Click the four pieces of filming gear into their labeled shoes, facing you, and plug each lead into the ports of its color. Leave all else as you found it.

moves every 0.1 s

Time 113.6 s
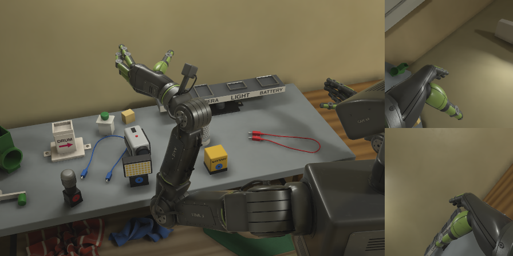C538 R604693541407482533535490593096t515488623i521606624m504606625r487607622l472604602e668750448 L474635497494486599599513507096t515512623i521394624m504394625r487393622l472396602e488720451

R501499499 L501499499t500499500i500501500m500501500r500501500l500501500
L504501499498502501500t500496501i500505501m500505500r500505500l500503502
L507505500496505502500t500495501i500506501r500505500
L510509500493509503500t500496501m500505500r500505500
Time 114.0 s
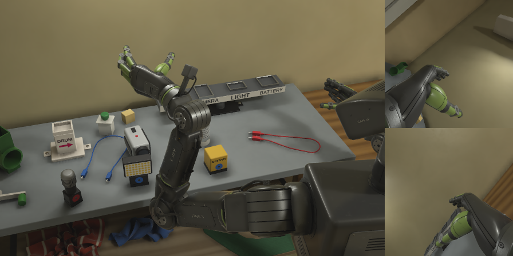C538 R604693541407483533535490593096t515488623i521606624m504606625r487607622l472604602e668750448 L476637498500490600599515502093t515508624i521400625m504398625r488398622l472398604e488721450

L514513500491512505500t500493501i500503500m500500501l500502501
L516515500490513505500t500499500i499500500m500502500l500502501
L516515501489514505500i500499500
L516515501489514506500
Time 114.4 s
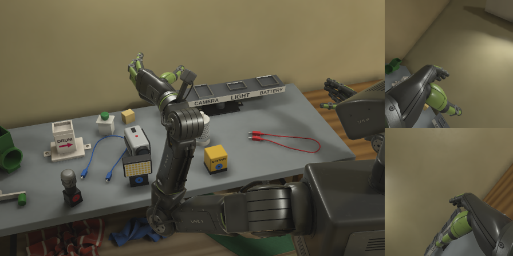C538 R604693541407483533535490593096t515488623i521606624m504606625r487607622l472604602e668750448 L483644498520506598596521479090t515505624i521401625m504401625r488400622l472400605e486722446

L516516502489514506500
L517518502489514505500
L517519501489514505500
L516521501490514505500
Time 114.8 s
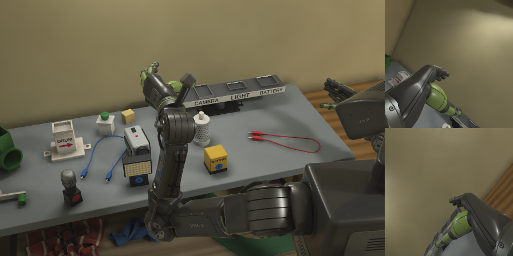C538 R604693541407483533535490593096t515488623i521606624m504606625r487607622l472604602e668750448 L491653498538524589587523457090t515506624i521400625m504401625r488400622l472400605e485724443

L516523502490513505500
L517525503489513505500
L517528503489514506500
L516532503489514506500
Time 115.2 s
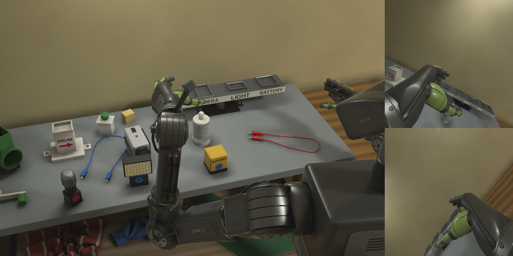C538 R604693541407483533535490593096t515488623i521606624m504606625r487607622l472604602e668750448 L498666499553541575574521436090t515506624i521400625m504401625r488400622l472400605e486727439

L516537503489514505500
L517540503489514505500
L517542503489514505500
L517543503489513505500
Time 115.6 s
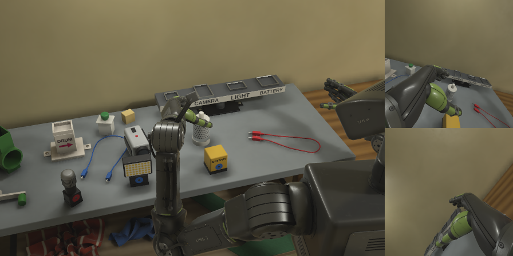C538 R604693541407483533535490593096t515488623i521606624m504606625r487607622l472604602e668750448 L505685500563555555558514420090t515506624i521400625m504401625r488400622l472400605e490734433

L518543503489513506500
L518543503489514506500
L517542504489514505500
L515537503491512504500
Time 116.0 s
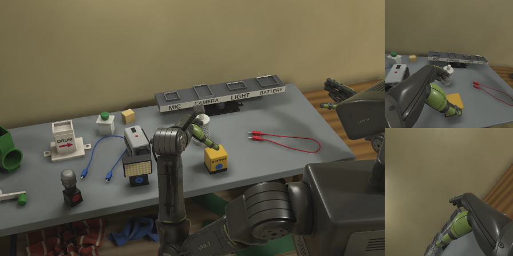C538 R604693541407483533535490593096t515488623i521606624m504606625r487607622l472604602e668750448 L512702500567566534542505409090t515506624i521400625m504401625r488400622l472400605e494739427

L512528502493509504500
L508517501496505503500
hold
L501500500
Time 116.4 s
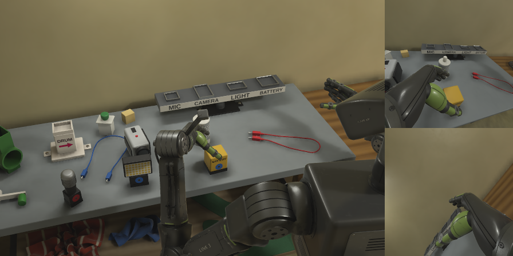C538 R604693541407483533535490593096t515488623i521606624m504606625r487607622l472604602e668750448 L515711501567571524533500406090t515506624i521400625m504401625r488400622l472400605e495741425

L501498500500500500500
Lt500498500i500501500m500501500r500501500l500498499
L502506499t500494500i500505500m500505500r500505500l500501501
L505518499
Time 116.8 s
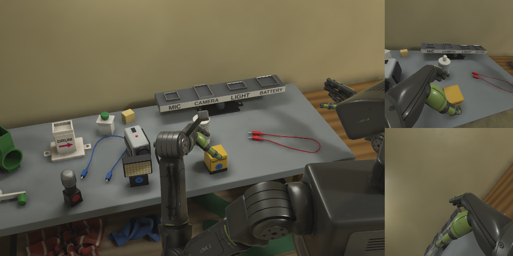C538 R604693541407483533535490593096t515488623i521606624m504606625r487607622l472604602e668750448 L516713501567571524533500406083t515502624i521404626m504404625r488403622l472400605e495741424

L507525500499500499500t500495500i500505500m500505500r500505500l501504502
L508524501t500495500i500505500m500505500r500505500l500505502
L505516501t500495500i500505500m500505500r500505500
L503506500t500495500i500505500m500505500r500505500l500503501
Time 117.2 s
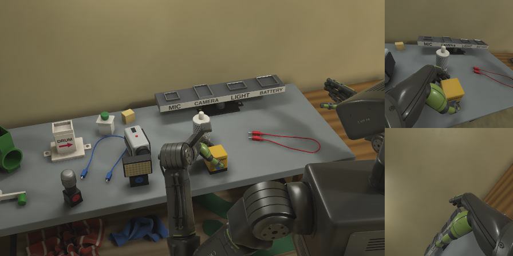C538 R604693541407483533535490593096t515488623i521606624m504606625r487607622l472604602e668750448 L518721501568570523533499406071t515496624i521410625m504410625r488409622l472407607e501746419

Lt500495500i500505500m500505500r500505500l500508502
Lt500495500i500505500m500505500r500505500l500510502
Lt500495500i500505500m500505500r500505500
Lt500496500i500505500m500505500r500505500l500505500
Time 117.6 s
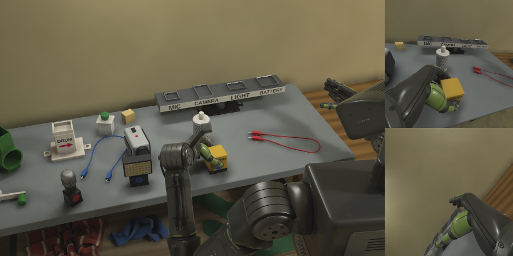C538 R604693541407483533535490593096t515488623i521606624m504606625r487607622l472604602e668750448 L518721501568570523533499406058t515490624i521417625m504417625r488416622l472417610e501746418

Lt500496500i500505500m500505500r500505500l500504500
Lt500496500i500505500m500505500r500505500l500504500
Lt500496500i500505500m500505500r500505500l500504500
Lt500496500i500501500m500501500r500505500l500504500
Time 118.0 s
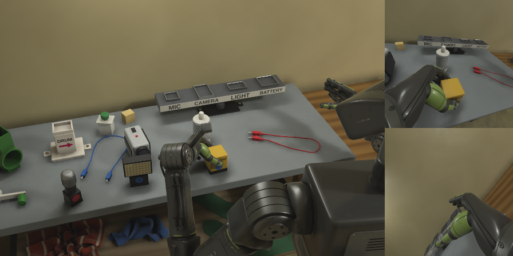C538 R604693541407483533535490593096t515488623i521606624m504606625r487607622l472604602e668750448 L518721501567570523533499406050t515487624i521422626m504422625r488422622l472422609e501746418

Lt500494500i500503500m500501500r500505500
Lt501482498i500508499m500504499r500502500
Lt501472494i500513498m500507498r500503499
Lt501470493i500514497m500507498r500504499
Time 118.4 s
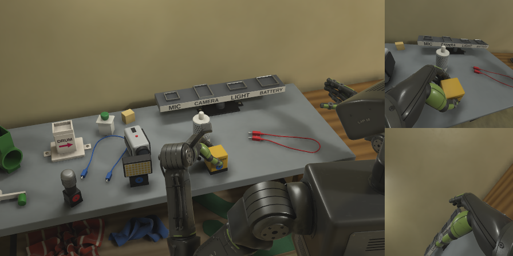C538 R604693541407483533535490593096t515488623i521606624m504606625r487607622l472604602e668750448 L518721501567570523533499406047t516485624i521422625m504422625r487422622l472424609e501746418

Lt501470493i500517497m500509498l500503500
hold
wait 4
L501498501
Le503501503
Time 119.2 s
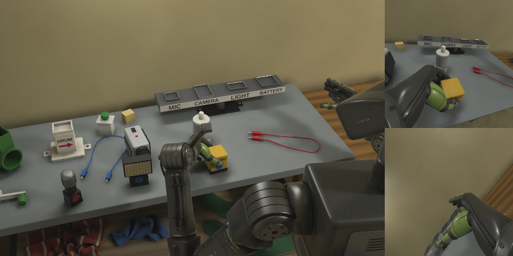C538 R604693541407483533535490593096t515488623i521606624m504606625r487607622l472604602e668750448 L518721501567570523533499406047t515485625i521423625m504423625r487423621l472427609e501746418

hold
hold
L501485500
L502470503
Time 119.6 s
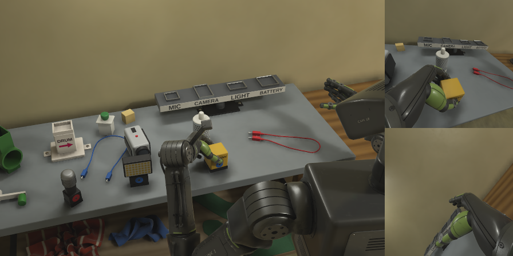C538 R604693541407483533535490593096t515488623i521606624m504606625r487607622l472604602e668750448 L518719501568570523533499406047t515485625i521423625m504423625r487423621l472427609e501745420

L503457513
L505451522e471467540
L506449527e470459540
R501499500 L506452527
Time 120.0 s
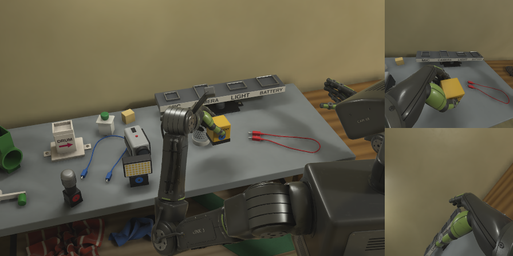C538 R604693541407483533535490593096t515488623i521606624m504606625r487607622l472604602e668750448 L520698511567571523533499406047t515485625i521423625m504423625r487423621l472427609e489732436

L507452528501501500500
L509453530e492459538
L512457535e495458535
L516465539e505465535
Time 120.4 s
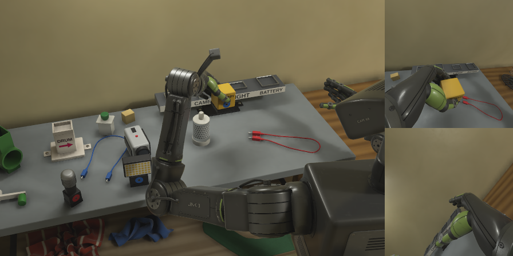C538 R603693541407483533535490593096t515488623i521606624m504606625r487607622l472604602e668750448 L524680525567571522532499405047t515485625i521423625m504423625r487423621l472427609e485714453

L522479542501501499500
L528491545
L531503545501501500500
L532509545501501500500
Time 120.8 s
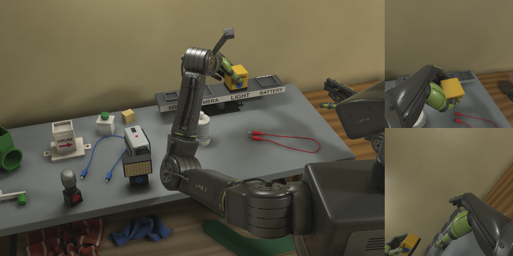C538 R604693541407483533535490593096t515488623i521606624m504606625r487607622l472604602e668750448 L535678545568570520530499405047t515485625i521423625m504423625r487423621l472427609e494706467

L531512544501501500500
L532512543501501500500
L532512543501502500500
L532512544
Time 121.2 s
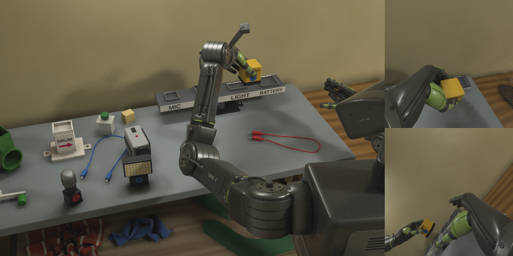C538 R604693541407483533535490593096t515488623i521606624m504606625r487607622l472604602e668750448 L548684564569570518527499404047t515485625i521423625m504423625r487423621l472427609e506703476

L532513544501501500500
L532513543501501499500
L532512543501501499500
L530512541501501500500
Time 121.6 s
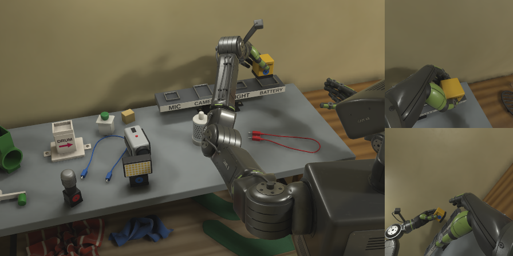C538 R604693541407483533535490593096t515488623i521606624m504606625r487607622l472604602e668750448 L561690583570570517525498403047t515485625i521423625m504423625r487423621l472427609e520695484

L523515529
L514517516501500500500
L506512507
hold
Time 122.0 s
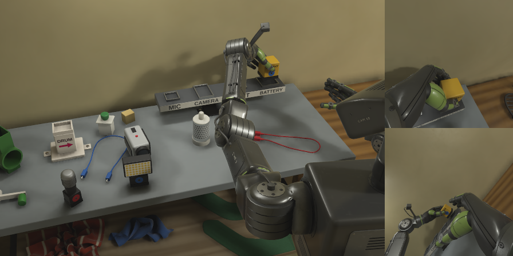C538 R604693541407482533535490593096t515488623i521606624m504606625r487607622l472604602e668750448 L566696590569570517525499403047t515485625i521423625m504423625r487423621l472427609e529690487

hold
hold
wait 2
L500498498
L500498497
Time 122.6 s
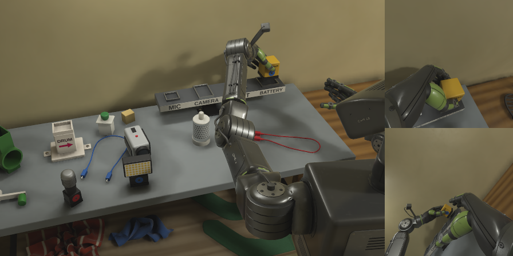C538 R604693541407483533535490593096t515488623i521606624m504606625r487607622l472604602e668750448 L566696590569570517525499403047t515485625i521423625m504423625r487423621l472427609e529690487

hold
L499498498
hold
hold
L500503498499500500500t503460487i499522495m501511498r501505499
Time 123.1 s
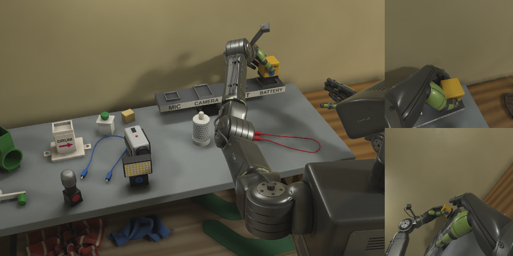C538 R604693541407483533535490593096t515488623i521606624m504606625r487607622l472604602e668750448 L566696590569570517525499403047t515485625i521423625m504423625r487423621l472427609e529690487

L501509498498500500500t503457485i499523494m501512497r501506499
L501512498
L500510499i499524494m500513497
L499511499
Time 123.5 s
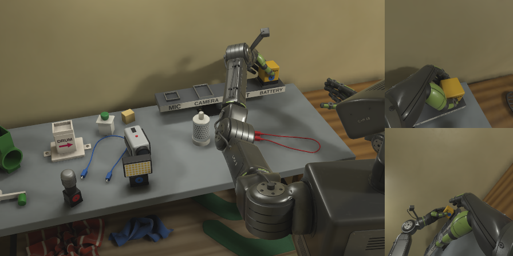C538 R604693541407482533535490593096t515488623i521606624m504606625r487607622l472604602e668750448 L566701590570570516525498403046t516484625i520422625m504422625r488423621l472427609e529692486

L499517498
L500524498
L501529499
L502520499t500460485i500526494r500505499
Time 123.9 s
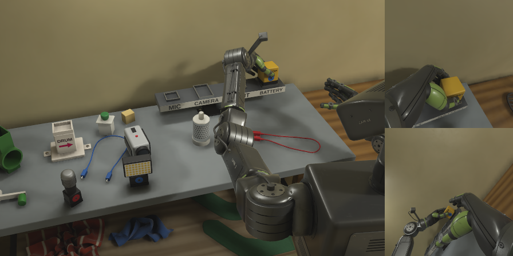C538 R604693540407482533535489593096t515488623i521606624m504606625r487607622l472604602e668750448 L566702590571568519525501403046t521482624i521421625m505422625r488423621l472427609e529695486

L502509499
L502501499
L502495499
L502495498
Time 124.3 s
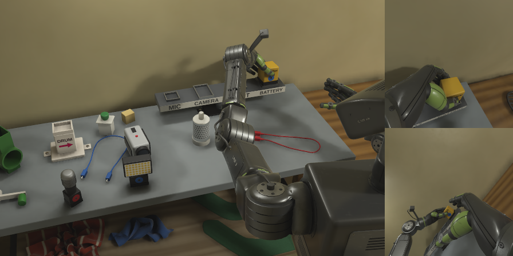C538 R604693541407483533535490593096t515488623i521606624m504606625r487607622l472604602e668750448 L566701590569570516525498403046t518482624i520421625m504421626r488422621l472427609e529693486

L501496498499500500500
Lt503459485i500525494
hold
hold
L500496498
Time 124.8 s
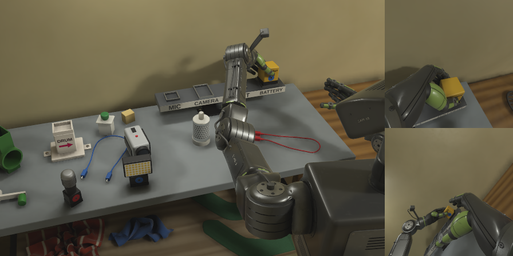C538 R604693541407483533535490593096t515488623i521606624m504606625r487607622l472604602e668750448 L566701590569570516525497403046t518482624i521421625m504421626r488422621l472427609e530692486

L500495498
hold
Lt504459485
L500498498
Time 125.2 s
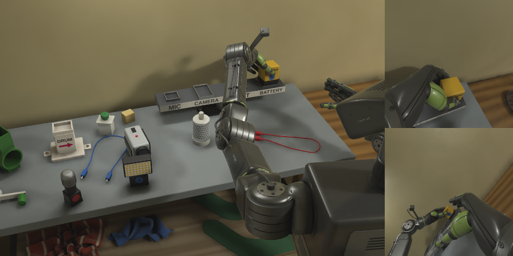C538 R604693541407482533535490593096t515488623i521606624m504606625r487607622l472604602e668750448 L566700590570570515525497403046t519482624i521421625m504422626r488422621l472427609e530692486

hold
hold
L499493499
L499488499
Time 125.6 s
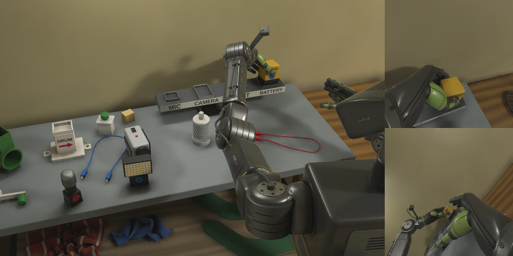C538 R604693541407483533535490593096t515488623i521606624m504606625r487607622l472604602e668750448 L566699590570570516525497403046t520482624i521421625m504422626r488423621l472427609e530691487

L500485498
L500488498
L500492499
hold
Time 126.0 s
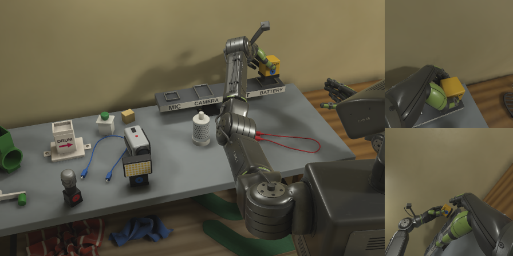C538 R604693541407482533535490593096t515488623i521606624m504606625r487607622l472604602e668750448 L566695590570570515525497403046t520482624i521421625m504422626r488423621l472427609e530688487

hold
L499502497503501500500
L499506497505503501500
L499509497505503502500
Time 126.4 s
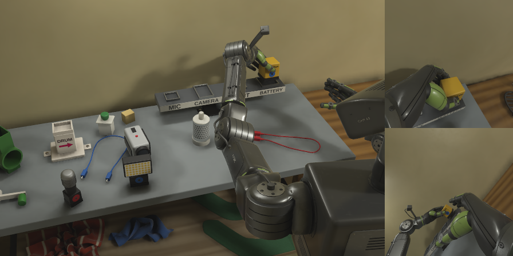C538 R604693541407483533535490593096t515488623i521606624m504606625r487607622l472604602e668750448 L566698590569570517522501402046t520482624i521421625m504422626r488423621l472427609e529691486

L499507498504503501500
L499508498
L500508498501501500500
L501511498501500500500
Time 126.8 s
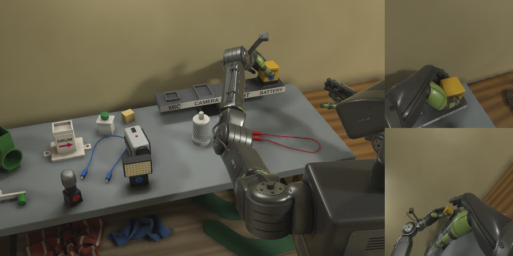C538 R604693541407482533535490593096t515488623i521606624m504606625r487607622l472604602e668750448 L566701589569570518520505402046t521482624i521421625m504422626r488423621l472427609e528695486

L500518498
L500528499
L500535499t497461486i499527494r500504500
L501523498
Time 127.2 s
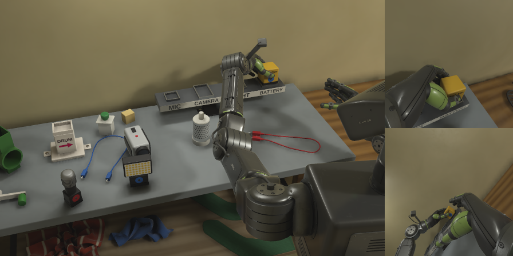C538 R604693540407482533535489593096t515488623i521606624m504606625r487607622l472604602e668750448 L566704589570568520520509402045t525480623i522419625m505421625r488423621l472427609e528698485

L502506499
L502498500
L502493499
L501493499
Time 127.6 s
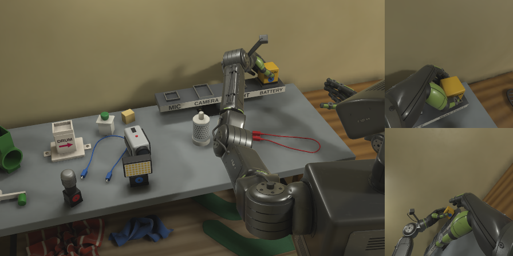C538 R604693541407483533535490593096t515488623i521606624m504606625r487607622l472604602e668750448 L566703589569570518520505402046t521481624i520420625m504421626r487423622l472427609e528697485

hold
L501494498t500460486i500525495r501505499
hold
L501495498t501469491i500519497m501510498r500504499
Lt500489498i500507499m500504499r500501500
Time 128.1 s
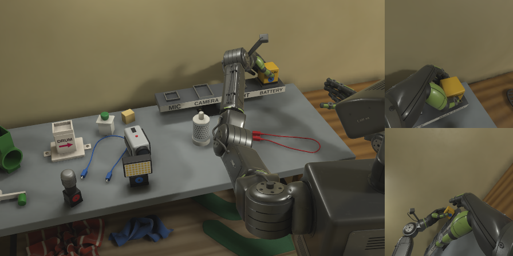C538 R604693541407483533535490593096t515488623i521606624m504606625r487607622l472604602e668750448 L566702589569570518520504402046t520482624i520420625m503422626r487423622l472427609e528696485

Lt500501500i500499500m500499500r500499500l500499500
Lt500503500i500497500m500497500r500497500l500496500
Lt501504500i500495500m500495500r500495500l500494500
Lt499518499i501484500m501484499r501484500l500482499
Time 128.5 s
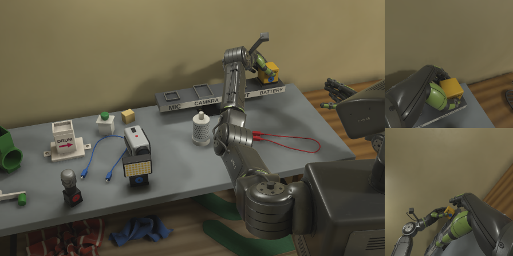C538 R604693541407482533535490593096t515488623i521606624m504606625r487607622l472604602e668750448 L566701589569570518520505402053t520485624i520416625m503418626r487420622l472423610e528696485

Lt497515500i501484500r501487500l500483498
Lt496510500i501493500m501494500
Lt497502500i500504500m500501500l501497499
Lt498499500i500506500
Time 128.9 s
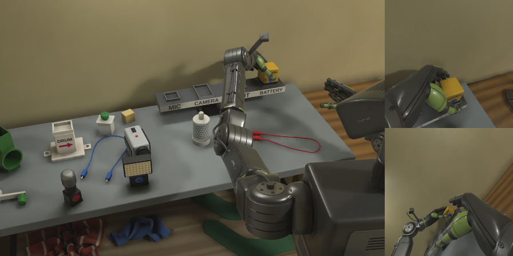C538 R604693541407482533535490593096t515488623i521606624m504606625r487607622l472604602e668750448 L566701589569570518520505402078t516500624i521406626m504407625r488407622l472406607e528696485

Lm500501500
hold
L499498499t499500500
L496488498
L492477495
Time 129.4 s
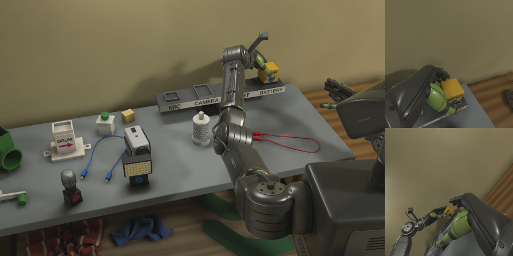C538 R604693541407483533535490593096t515488623i521606624m504606625r487607622l472604602e668750448 L566700589569570518520505402076t515499624i521408626m504407625r488407622l472406607e528695486

L482472486e482495498
L472473476
L464483467
L461493462499500500500
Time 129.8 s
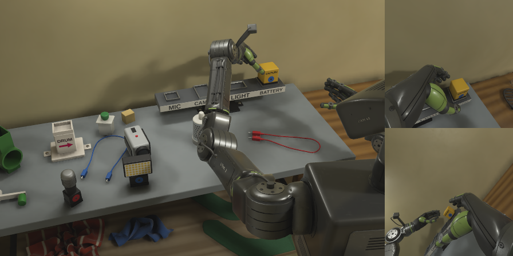C538 R604693541407482533535490593096t515488623i521606624m504606625r487607622l472604602e668750448 L553690578569570518521505402076t515499624i521408626m504407625r488407622l472406607e517697482

L459498460
L459499459
L460499458499501499500
L461498458
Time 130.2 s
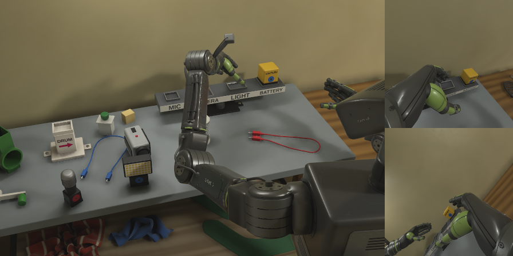C538 R604693541407483533535490593096t515488623i521606624m504606625r487607622l472604602e668750448 L536690561569570518521504402076t515499624i521408626m504407625r488407622l472406607e503707473

L461498459
L460499459499500500500
L460499459498500500500
L461500459
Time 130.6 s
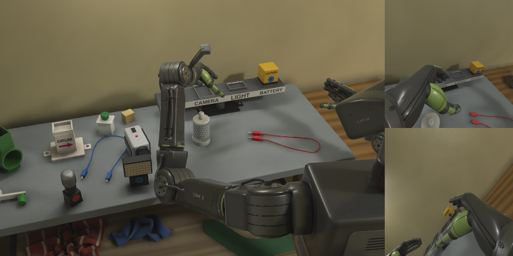C538 R604693541407483533535490593096t515488623i521606624m504606625r487607622l472604602e668750448 L518689544569570517521503402076t515499624i521408626m504407625r488407622l472406607e490711460

L460502459
L461504460
L461506459
L462507460499501500500
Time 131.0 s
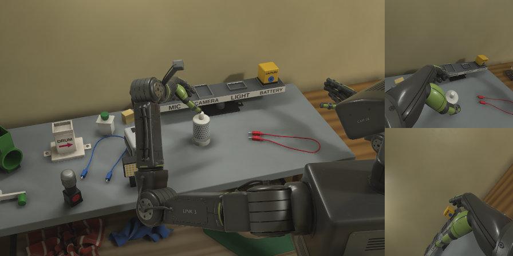C538 R603693541407483533535490593096t515488623i521606624m504606625r487607622l472604602e668750448 L501692527569570517521502402076t515499624i521408626m504407625r488407622l472406607e480714445

L462508460
L462509461499500500500
L462509460499500500500
L463509461
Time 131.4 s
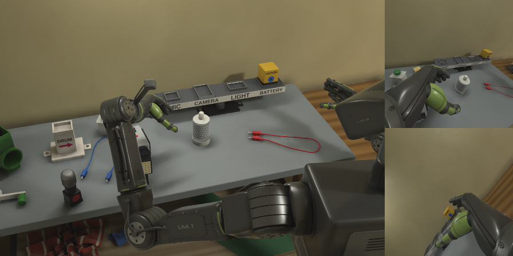C538 R604693541407483533535490593096t515488623i521606624m504606625r487607622l472604602e668750448 L484696510570570516521501402076t515499624i521408626m504407625r488407622l472406607e475717430

L462509460499500500500
L462509461
L463509461e494498474
L464509463498501500500e492493471
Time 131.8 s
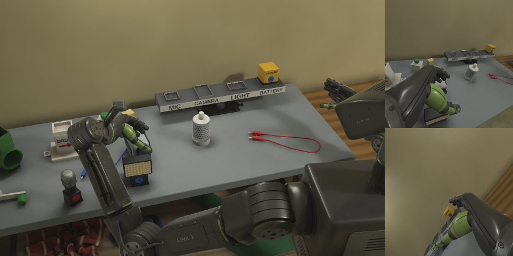C538 R604693541407483533535490593096t515488623i521606624m504606625r487607622l472604602e668750448 L468701493570570516522500402076t515499624i521408626m504407625r488407622l472406607e473718418

L470507469e491489473
L478505477e494491480
L489503488e498496490
hold
